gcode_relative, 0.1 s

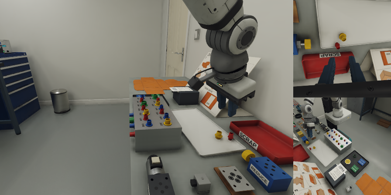R 343 -562 938, 31 -37 -88, 94 25 23, 27. Base. Camera -20 -276 1114, 93 -12 -34, -13 -99 1

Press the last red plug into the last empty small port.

G91 G1 X-2.0 Y-12.3 Z-6.6 A3.2 B2.2 C-1.3 S26.8
